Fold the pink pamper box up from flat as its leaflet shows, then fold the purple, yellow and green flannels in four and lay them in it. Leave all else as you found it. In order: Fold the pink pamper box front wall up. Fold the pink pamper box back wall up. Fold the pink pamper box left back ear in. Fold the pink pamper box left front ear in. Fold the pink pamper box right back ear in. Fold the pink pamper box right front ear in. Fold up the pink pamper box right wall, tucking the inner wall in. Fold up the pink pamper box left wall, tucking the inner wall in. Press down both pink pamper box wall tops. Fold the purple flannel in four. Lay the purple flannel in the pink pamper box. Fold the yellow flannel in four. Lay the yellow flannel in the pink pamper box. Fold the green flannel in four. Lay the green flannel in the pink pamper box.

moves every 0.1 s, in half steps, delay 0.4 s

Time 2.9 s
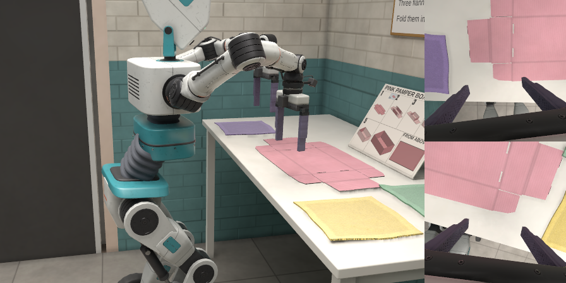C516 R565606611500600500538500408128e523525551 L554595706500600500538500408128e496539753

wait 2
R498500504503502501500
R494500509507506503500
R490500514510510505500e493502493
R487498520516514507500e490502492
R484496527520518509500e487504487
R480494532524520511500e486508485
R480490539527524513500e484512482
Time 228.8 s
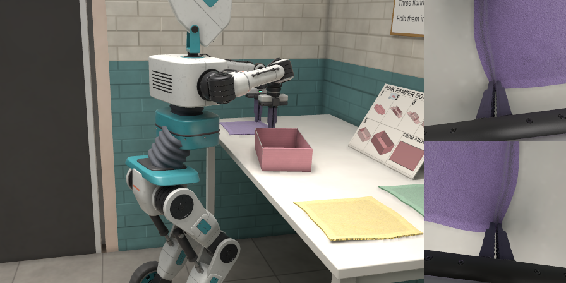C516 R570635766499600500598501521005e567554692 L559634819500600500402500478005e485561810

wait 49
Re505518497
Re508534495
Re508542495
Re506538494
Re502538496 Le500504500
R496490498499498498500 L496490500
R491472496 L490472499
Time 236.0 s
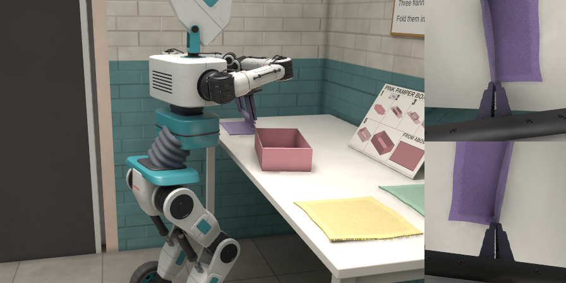C516 R546620761528596506594472521004e566551693 L536620815528596506406528479005e440558821

R469520496502500485500 L471520495503500486500
R475522494502500485500 L473524495502500485500
R479526497503500489500 L479528497501500487500
R483532496502500492500 L485530498502500492500
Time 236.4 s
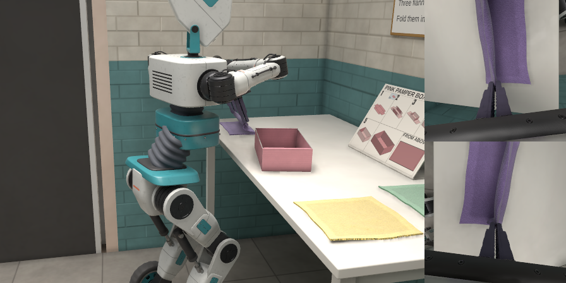C516 R539622759537593508590462520004e562551697 L528622813537592509410538480005e428560819

R492524498 L492522498
R497510499 L496510498499500498500
R500502500500500500500
R500500500
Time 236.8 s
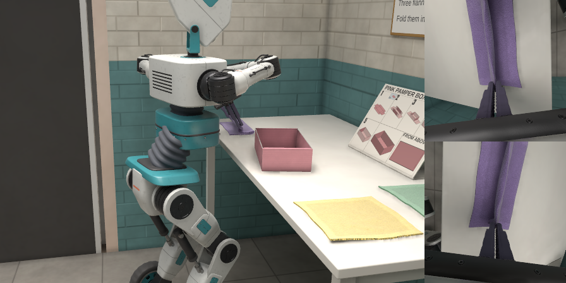C516 R532627758547587511585451519004e555553703 L521627812548587511415549481005e415563815

hold
R500502500 L496502500
R500504500500500500516e501516502 L488504500502500499515
R497502499 L487502501
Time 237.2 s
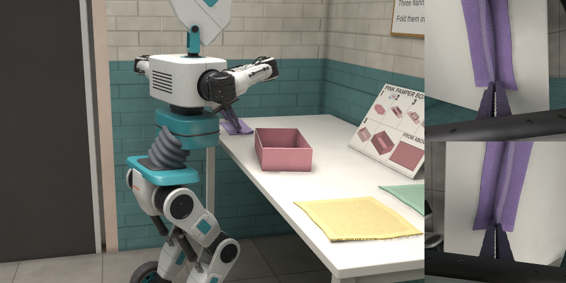C516 R532630758549587511585450519004e555554703 L521630811549587511416550481005e414564815

R496498498500500500536 L491498501500500500535
R494494499 L494496499
R493492500499500503517 L494492499500500500526
R492490498499500506500 L493488500499500503500
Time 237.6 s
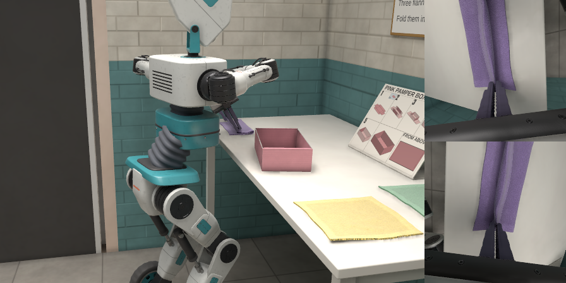C516 R531630758549587511585450519012e555556704 L519630812549586511416550481005e412564814

R493486497499500506500 L492486498
R492472498498500508500 L492472498498500508500
R490454499497500514500 L489454497497500514500
R495438496497500521500 L494438499495500522500
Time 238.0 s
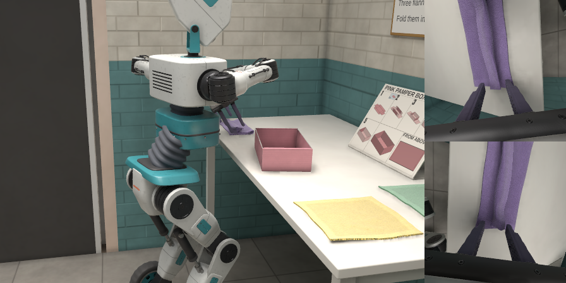C516 R530629758547588510586452519051e555555703 L517628811548587511415550481050e410564813

R504428491494500528500e528456466 L502428499495500529500
R514426484493500530500e533452455 L511426498494500532500e588460527
R519430478493500530500 L516432495493500530500
R518454479495500522500 L513452494497500521500
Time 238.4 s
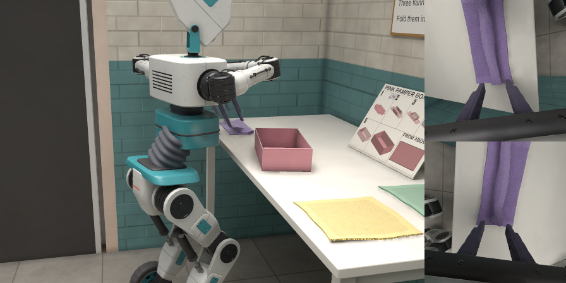C516 R528619757537592509590462520051e558552700 L515619811539592509411540480050e415562815

R509482492 L505482497
hold
R498502501 L498502501500500500500
hold
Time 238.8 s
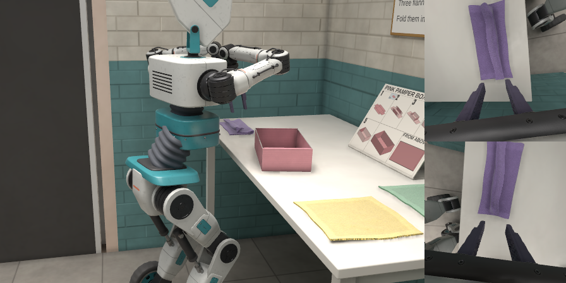C516 R532605753517598504596483522051e566546691 L518605810519598504404520479050e432554819

hold
R509512506500500504493 L511512503499500506494
R519526512498500508487 L522524505496500509488
R528534515497502511500 L532532506497500511500
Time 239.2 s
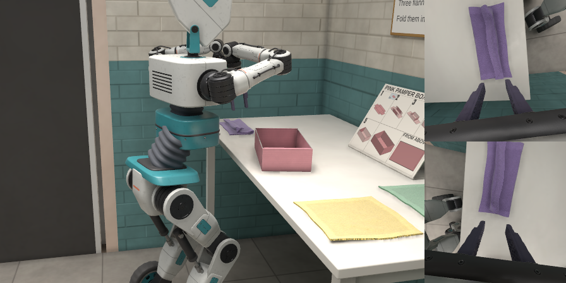C516 R532604753517599504596483522051e566546691 L518604810519598504404519479050e433554819

R528536518497502511482 L535536506497502511493
R528540518499500510500 L538538507497502511500
R529544520499500510500 L538542507499500510500
R527548516497502511500 L532548506499500510500
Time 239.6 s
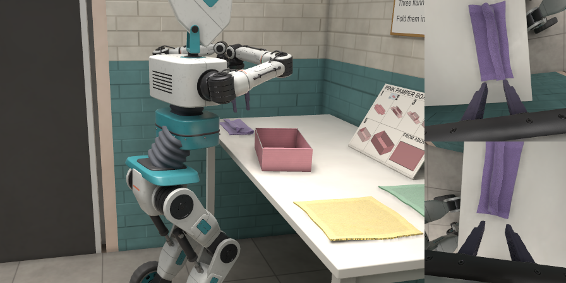C516 R535608755513599503597487522039e567548691 L521608811514599503403514478038e437553820

R520550513499502510500 L527550505499500510500
R511552507499500506500 L517552504500500507500
R507550503499500503500 L508552502499502503500
R501546502e502518499 L503548501
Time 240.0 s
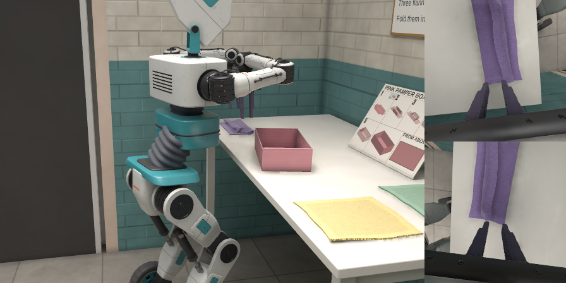C516 R542619759503600500598497521032e569557690 L530618813504600501402504479031e453555820

R500538500 L500540500500500500500
R500528500 L500528500
R500518500 L501516502
L500508500e496496500
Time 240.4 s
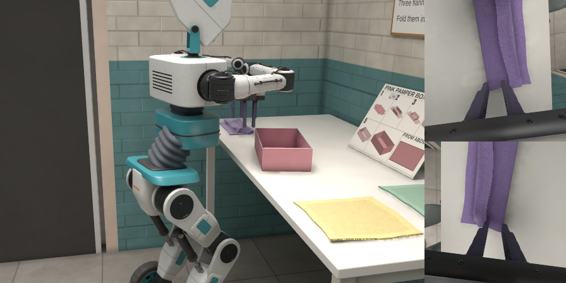C516 R543629760500600499598500521032e569563690 L532629813500600500402500480031e457558820

hold
hold
hold
R500506500500500500493 L498502501500500500494
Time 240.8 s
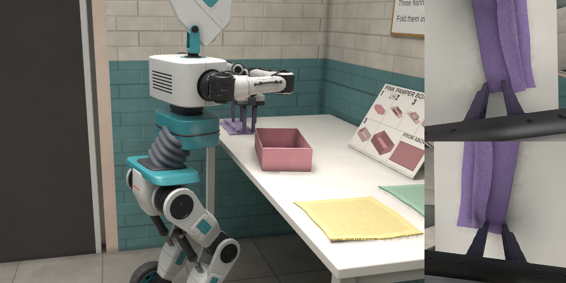C516 R543634760500600500598500521032e569565690 L532634813500600500402500480031e458561820

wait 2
R500504500499500498504
L500502500
hold
R502506499499500498493 L500502500500500500494
hold
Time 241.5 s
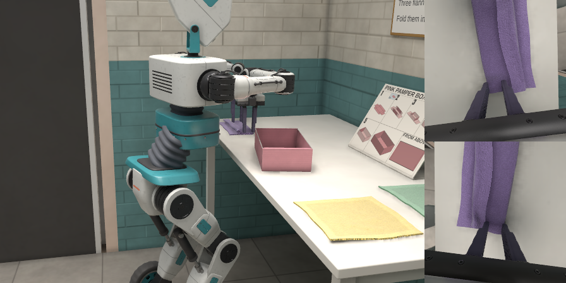C516 R543634760499600500598501521027e569565690 L532634813500600500402500480025e458560820

R502504499 L500502500500500500497
hold
R503506501500502500494 L501502502500500500496
hold
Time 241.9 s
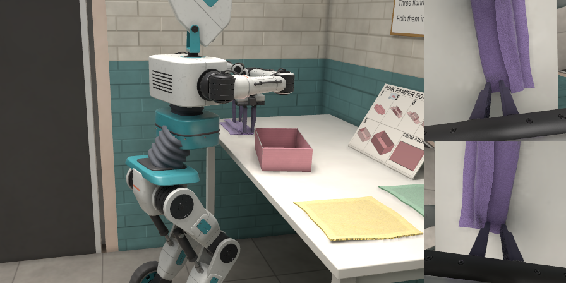C516 R543634760500600500598500521026e569565690 L532634813500600500402500480020e458560820

hold
R502504499499500498493 L500502500500500500493
R502504499499500498493 L500502500500500500493
R502504499499500498495 L500502500500498500495
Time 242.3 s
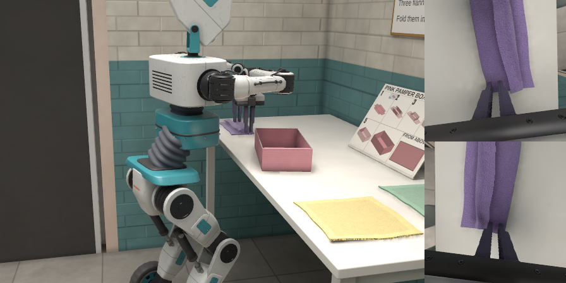C516 R543634760499600500598501520014e569565690 L532634813500600500402500480013e458560820

hold
R502502499500500500500
hold
hold
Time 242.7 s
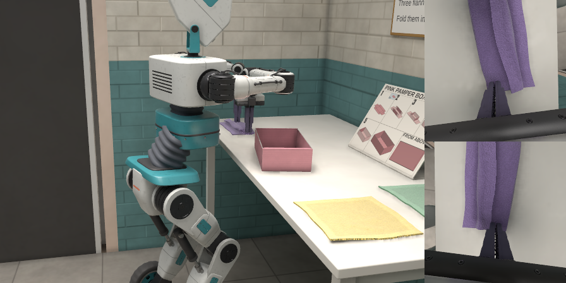C516 R543634760500600500598500520003e569565690 L532634813500600501402500480003e458560820

hold
hold
hold
R504498502500498500500 L500498500
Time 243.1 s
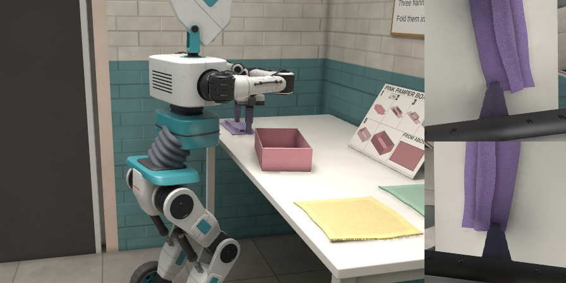C516 R543634760500600500598500520000e569565690 L532634813500600501402500479000e458560820

R504494507 L500496500498498501500
R501496516 L491496496
R495500522 L481500493
R486502516 L475500490
R482502504 L472500489
R475500497 L473500491
R471500495500498500500 L473500491
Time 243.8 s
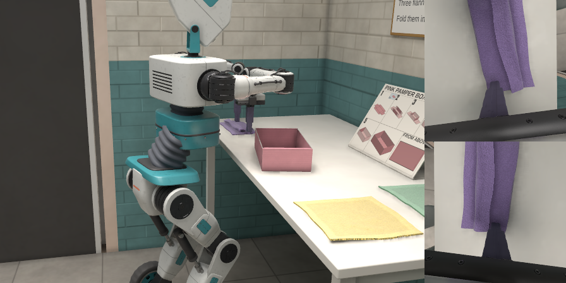C516 R543633763499600500598500521000e567565692 L531633812500600500402500478000e456560820

R472500494 L471500492500500500500
R475500494 L475500494
L486500497
R494502499
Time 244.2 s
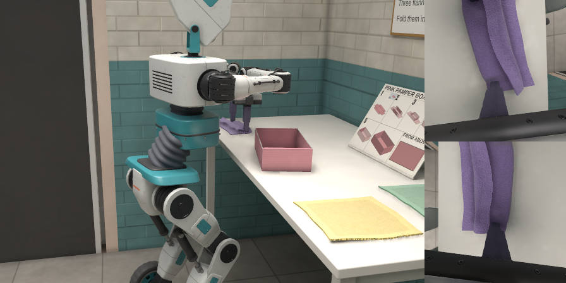C516 R539633764500600500598500521000e566565694 L525633810500600500402500478000e450560821

L500502500
R500500500
hold
hold
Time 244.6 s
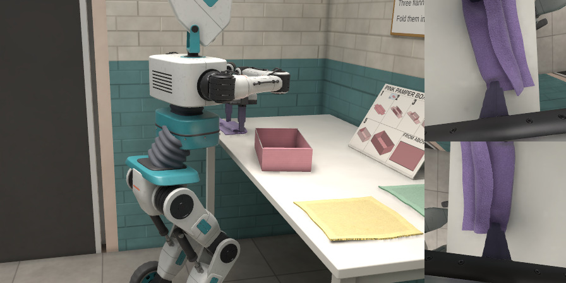C516 R535633763500600500598500522000e566565694 L521633809500600500402500478000e447560821

R500502500 L500502500
R502504499 L503504501
R508504497500498500500 L514504503500496500500
R516504495500494500500 L525502506500494500500
R519502493500498500500 L529502508500498500500
R519502493500506500500 L530502507500506500500
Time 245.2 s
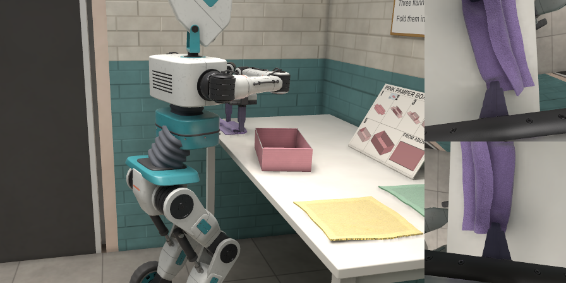C516 R535633763500600500598500522000e566565694 L521633809500600500402500478000e447560821

R517502494500508500500 L530502507500508500500e528496496
R516502492500510500500 L531502504500510500500e530494495
R514502484499512498500 L533502496500512500500e532496494
R507502477499516498500e512494485 L535502485502516499500
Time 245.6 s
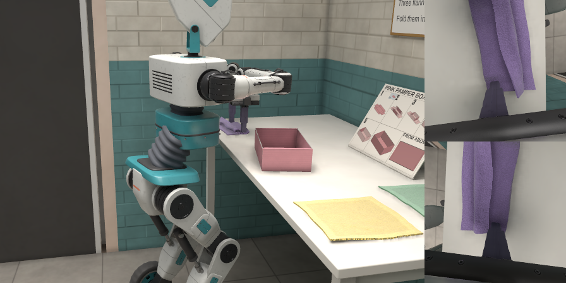C516 R538633761500600500597500523000e567566693 L526633811500600500403500477000e451560821

R505502473500518500500 L537500479502518499500
R505502473500518500500 L536502478499518498500
R506502475498516501500 L536502478499516498500
R504502476498516501500 L536502478500516500500
